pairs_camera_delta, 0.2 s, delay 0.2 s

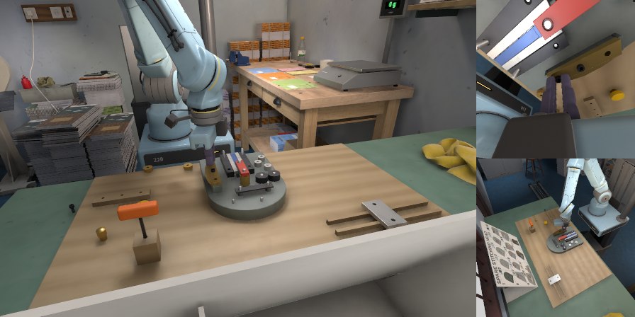R -64 -3 626, 5 90 44, -11 45 -89, 8. Camera 349, -4 -90 -44

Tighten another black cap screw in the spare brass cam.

position x=+3 y=+1 z=-2 rotation rx=+2.4 ry=+47.0 rz=+23.6 grip=-8
